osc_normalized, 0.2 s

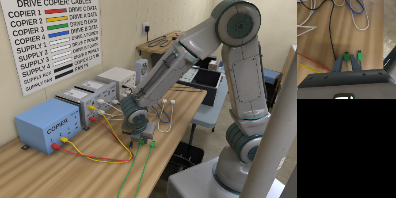R 325 247 23, 34 -33 -88, -68 -73 0, 26. Base. Camera -248 565 548, 76 -45 -47, -48 -88 6

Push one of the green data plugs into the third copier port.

[-0.001, 0.000, -0.041, 0.000, 0.000, 0.000, 0.53, 0.000, 0.000, 0.000]
